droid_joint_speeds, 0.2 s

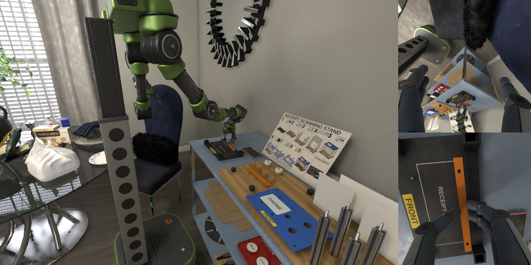R joints -19 35 48 24 -112 29, 584 13 48, 9 13 -99, 98 -16 7, 8, tips 0 -14 145, 12 11 146, -12 11 146. L joints 81 8 123 45 -109 159, 242 562 253, 16 -29 -94, 88 48 0, 126, tips 0 75 145, 12 -74 147, -12 -74 147. Torso joints 691. Base. Camera -163 -995 582, 43 83 -34, 89 -46 -2

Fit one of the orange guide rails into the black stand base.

[-0.02, -0.02, -0.01, -0.07, 0.09, 0.00, 1.00, 0.000, 0.000, 0.000, 0.000, 0.000, 0.000, 0.000, 0.000, 0.000, 0.00, 0.00, 0.00, 0.00, 0.00, 0.00, 0.00, 0.000, 0.000, 0.000, 0.000, 0.000, 0.000, 0.000, 0.000, 0.000, 0.000, 0.000, 0.000, 0.00]
